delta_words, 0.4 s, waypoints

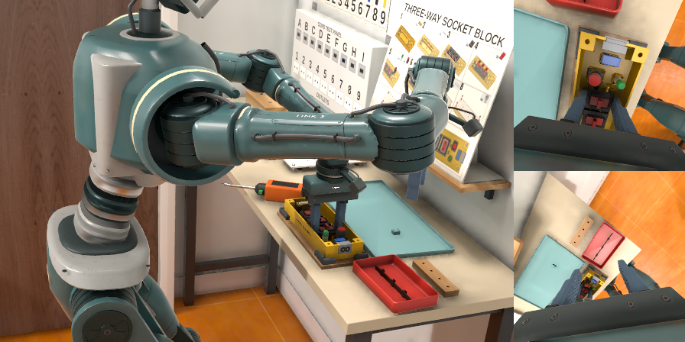R 321 513 1185, 0 100 0, -36 0 -93, 66. L 190 697 1352, 1 100 -1, -95 1 -32, 43. Base. Camera 732, 2 39 92, 100 -6 0

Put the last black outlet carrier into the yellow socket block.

R right 0 L down 1 tipaway 0 open 10 B500500500
